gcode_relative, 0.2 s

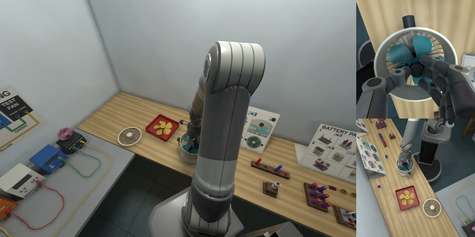R 423 -201 155, 3 -4 -100, 48 -88 5, 25, tips 0 -22 175, 30 17 176, 0 26 178, -30 17 177. Base. Head -27 46. Camera 11 120 891, 62 -31 -72, -45 -89 0

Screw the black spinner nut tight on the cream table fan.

G91 G1 X0.7 Y0.9 Z-0.1 A0.3 B-0.1 C-23.2 S10.2
